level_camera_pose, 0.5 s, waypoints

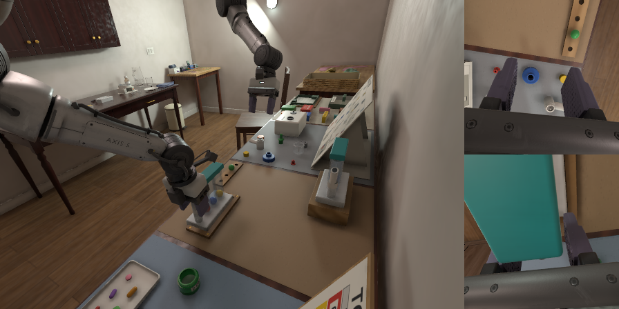R -132 391 459, 8 99 15, 88 0 -48, 49. L 80 241 756, -20 90 -38, -88 0 47, 54. Base. Camera 470, -4 47 88, 100 8 0
R467598365508599515588500452049 L520560439480590462412500547054 B500500500

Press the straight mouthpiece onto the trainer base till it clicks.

R463589358508598516588500452094 L520560439480591463413500549054
